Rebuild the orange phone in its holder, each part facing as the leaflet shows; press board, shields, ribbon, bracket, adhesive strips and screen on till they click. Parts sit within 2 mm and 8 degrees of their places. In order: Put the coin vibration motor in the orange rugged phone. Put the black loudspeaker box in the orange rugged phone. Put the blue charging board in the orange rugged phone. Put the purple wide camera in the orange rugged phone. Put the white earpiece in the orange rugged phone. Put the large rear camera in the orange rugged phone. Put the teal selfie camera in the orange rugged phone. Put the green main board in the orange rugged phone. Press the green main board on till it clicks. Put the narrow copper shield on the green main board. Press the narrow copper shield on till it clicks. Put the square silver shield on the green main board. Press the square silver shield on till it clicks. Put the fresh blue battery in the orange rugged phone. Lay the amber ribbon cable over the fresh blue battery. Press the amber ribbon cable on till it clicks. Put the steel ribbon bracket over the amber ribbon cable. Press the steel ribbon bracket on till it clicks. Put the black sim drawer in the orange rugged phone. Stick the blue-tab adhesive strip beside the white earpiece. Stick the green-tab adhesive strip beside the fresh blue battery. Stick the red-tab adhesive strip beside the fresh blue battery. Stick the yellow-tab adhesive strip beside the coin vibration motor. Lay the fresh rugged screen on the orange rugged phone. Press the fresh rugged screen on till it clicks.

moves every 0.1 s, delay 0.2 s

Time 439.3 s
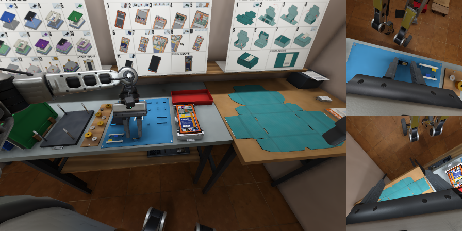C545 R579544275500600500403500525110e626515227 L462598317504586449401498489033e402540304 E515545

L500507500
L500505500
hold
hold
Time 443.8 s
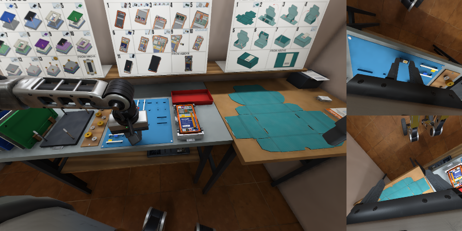C545 R579544275500600500403500525110e626515227 L463598316493599510404496473026e396537300 E515545

L503498501499465496500
L503499501499465496500
L503500500499465496500
L503500500499466497500
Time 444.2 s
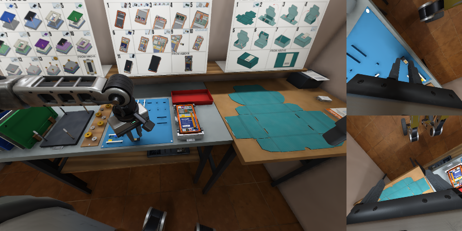C545 R579544275500600500403500525110e626515227 L464597316495600506431501428022e396538300 E515545

L504500501498466497500e500498501
L504500501498469497500
L503500501498474498500
L502501500499481499500
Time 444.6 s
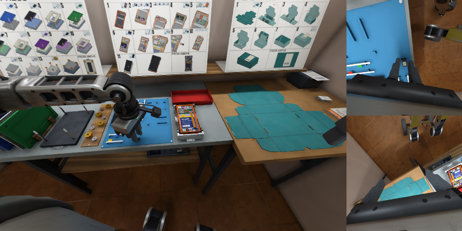C545 R579544275500600500403500525110e626515227 L466597316498600502477502403022e396539300 E515545

L502501500499487500500
hold
L500500501500498500500
hold
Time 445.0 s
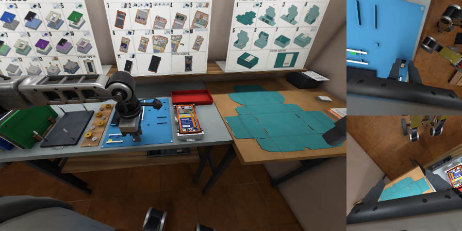C545 R579544275500600500403500525110e627515227 L467598316500600500508500400022e397539301 E515545

L500500500
hold
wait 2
L500504500500501500500
L500508500
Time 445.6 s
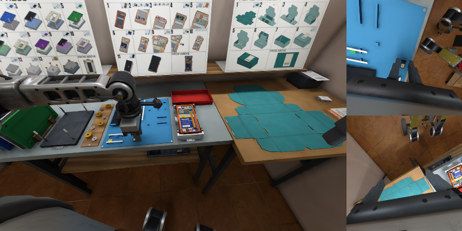C545 R579544275500600500403500525110e627515227 L467598316500600500510500400022e397539301 E515545

L500508500
L500507500
L500505500
hold
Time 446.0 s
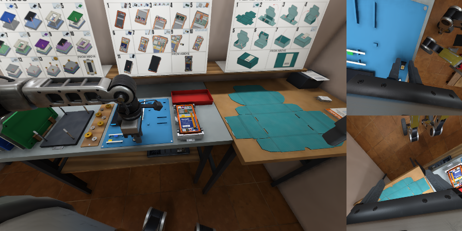C545 R579544275500600500403500525110e627515226 L467600316500600500509500400022e397540301 E515545

hold
hold
hold
L500500500500500500496
hold
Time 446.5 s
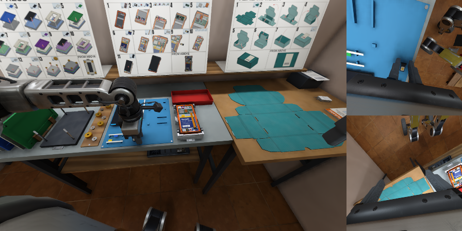C545 R579544275500600500403500525110e627515227 L467601316500600500509500400022e397541301 E515545

L500500500500500500496
hold
L500500500500500500496
hold
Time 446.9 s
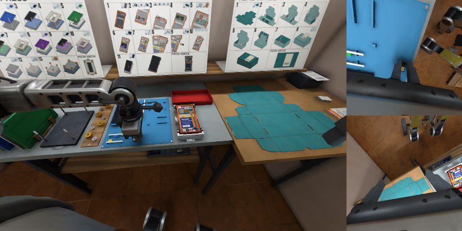C545 R579544275500600500403500525110e627515227 L467601316500600500509500400014e397541301 E515545

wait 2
L503488501
L508477504
L521476510
L534482516
L542490519
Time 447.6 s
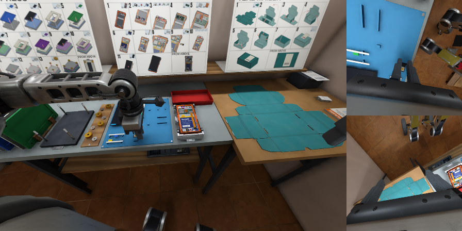C545 R579544275500600500403500525110e627515227 L470595318500600500509500400014e398539302 E515545

L545497520501500499500
L546499521e543499520
L546499521501499498500e544496517
L545500521e543498513
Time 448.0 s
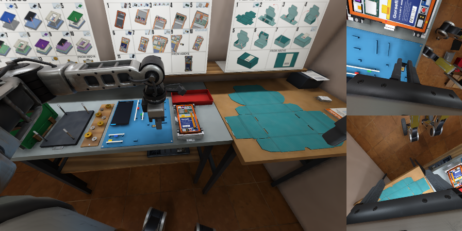C545 R579544275500600500403500525110e627515227 L488591326500600500509500400014e415539313 E515545

L545500522
L545500522501500499500
L545501521501499499500
L545501521
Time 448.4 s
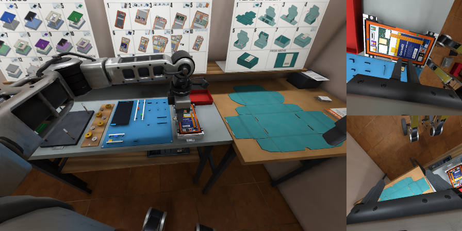C545 R579544275500600500403500525110e627515227 L509591336501600500510500400014e435538319 E515545

L543501520501500498500
L536505517
L527510513
L514514508
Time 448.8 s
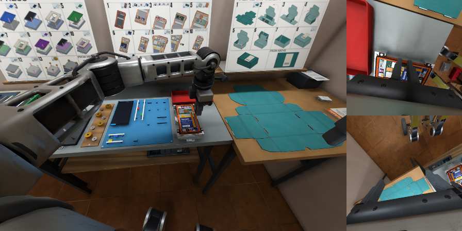C545 R579544275500600500403500525110e626515227 L528591344502600500511500401014e457538319 E515545

L504514504
L499509501
hold
hold
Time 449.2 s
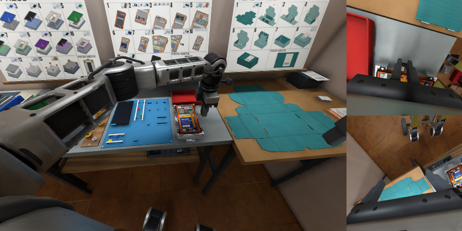C545 R579544275500600500403500525110e627515227 L533597347503600500511500401014e466540317 E515545

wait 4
L498500500
L495500499500499499500
L494500499
L496500500
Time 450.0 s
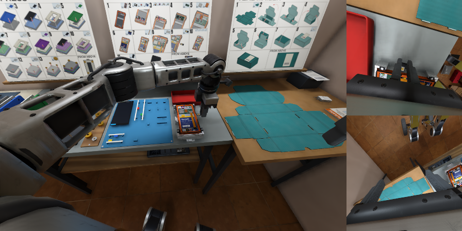C545 R579544275500600500403500525110e626515227 L532597347503600501511500401014e465540318 E515545

L498500500
hold
hold
hold
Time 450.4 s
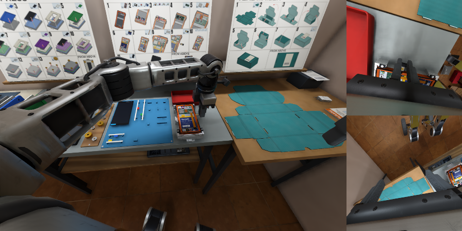C545 R579544275500600500403500525110e626515227 L531597347504600501511500401014e462540318 E515545

L496500500
L493500499
L492500499
L493500499
hold
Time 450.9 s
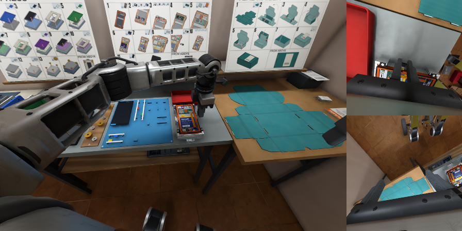C545 R579544275500600500403500525110e626515227 L529597347504600501512500401014e460540319 E515545

hold
hold
L500500500
L500500500500500500510
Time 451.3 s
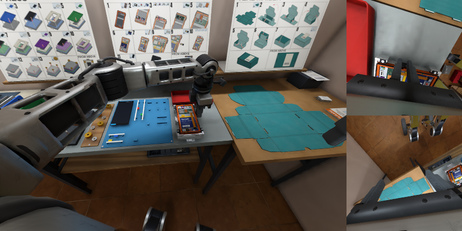C545 R579544275500600500403500525110e626515227 L527597346504600501511500401014e458540319 E515545

L500500500500500500504
hold
hold
hold
hold
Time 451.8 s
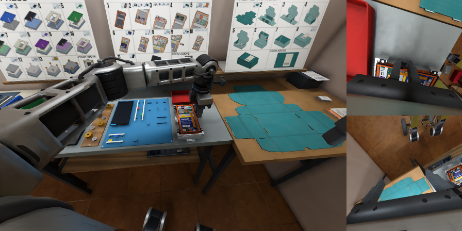C545 R579544275500600500403500525110e627515227 L527597347504600501511500401018e458540319 E515545

L503501500500501502500
L506501500500502503500
L507501500500502502500
L505501501499501502500
hold
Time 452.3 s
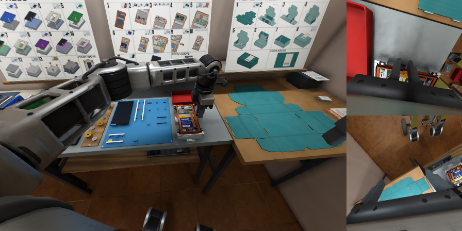C545 R579544275500600500403500525110e626515227 L529597347501600501510500400018e461540318 E515545

L501500500
hold
L500500500500500500482
hold
hold
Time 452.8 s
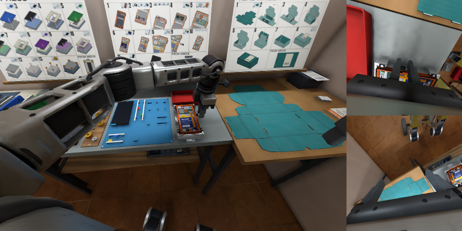C545 R579544275500600500403500525110e627515227 L530598347500600500509500400018e464540318 E515545

hold
L499500500
L495500500
L493500500
L493500499
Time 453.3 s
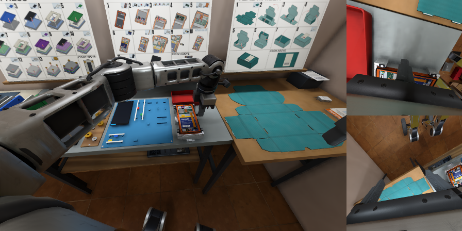C545 R579544275500600500403500525110e626515227 L530598347500600499509500400000e464540318 E515545

L495500499
hold
hold
hold
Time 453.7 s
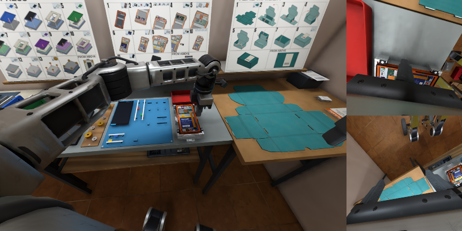C545 R579544275500600500403500525110e627515227 L527598346500600500509500400000e461540319 E515545

L499490500
L496480499500501500520
L480480494500505500500
L463488488499510500500
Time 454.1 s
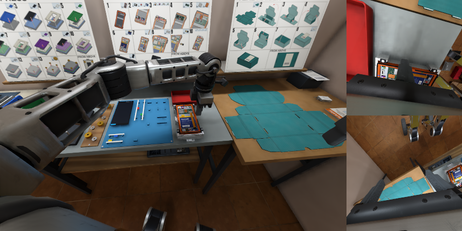C545 R579544275500600500403500525110e626515226 L527595346500600499509499400000e461539319 E515545

L453495485497517500500
L450498484496524500500
L450500484496529499500
L449501483495531498500
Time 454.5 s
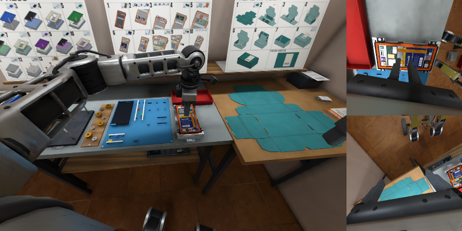C545 R579544275500600500403500525110e627515226 L510590341500600498489498401020e445537320 E515545

L449501483495532498500
L449500483495532497500
L449500484496532497500
L449501484496532496500
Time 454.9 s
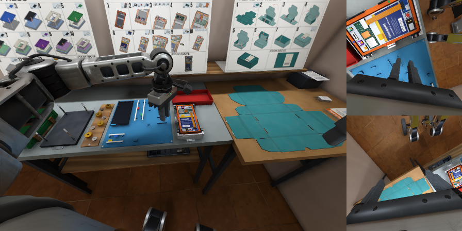C545 R579544275500600500403500525110e627515226 L488590334501600491445493417020e422538316 E515545

L449501483495532496500
L449500483495531496500
L450501484496529495500
L452503484497526495500
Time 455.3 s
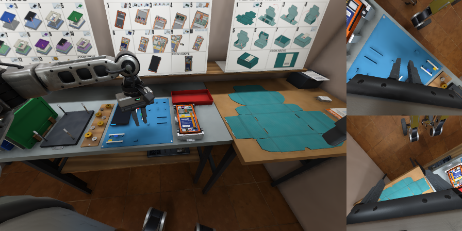C545 R579544275500600500403500525110e627515226 L465590326501599485412494453020e402538305 E515545

L459508487498520497500
L468513490498513498500
L481516494498507499500
L491515497499503500500
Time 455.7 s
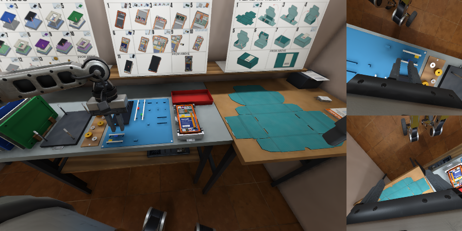C545 R579544275500600500403500525110e627515227 L446593320502598481401499486020e387537290 E515545

L497508499500501500500
L499502500
hold
hold
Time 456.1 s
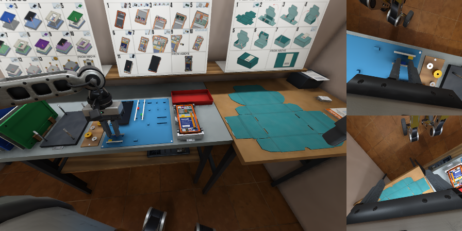C545 R579544275500600500403500525110e626515226 L442597318502598479400500491020e384537286 E515545

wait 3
L501504500
L501508500
L500508500499499500500
L500506500
L500504500
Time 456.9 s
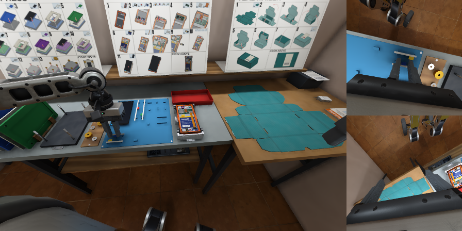C545 R579544275500600500403500525110e626515227 L442599319502598479400500491020e385538286 E515545

L500502500
L500501500
hold
hold
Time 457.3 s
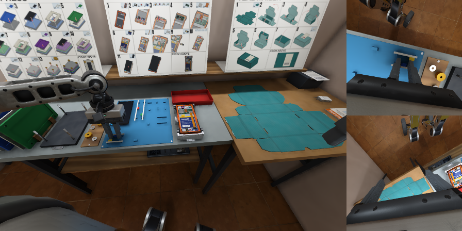C545 R579544275500600500403500525110e627515227 L442601319502598478401500490020e385538287 E515545

L500500500500500500497
hold
L500500500500500500497
hold
L500500500500500500497
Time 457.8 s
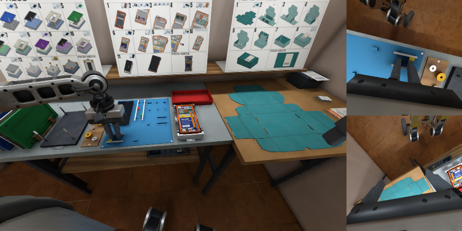C545 R579544275500600500403500525110e627515227 L442601319502598479401500490017e385538286 E515545

hold
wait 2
L503487502
L509476505
L523477512
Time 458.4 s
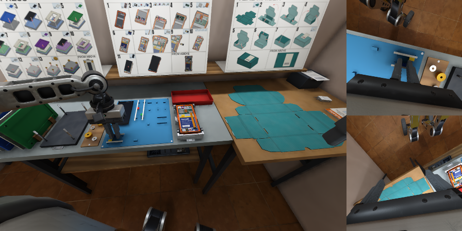C545 R579544275500600500403500525110e627515227 L442601319502598478401500490014e385538286 E515545

L536484519e525498532
L542492523e533501536
L544497525501501500500e538505535
L545501524e540503532
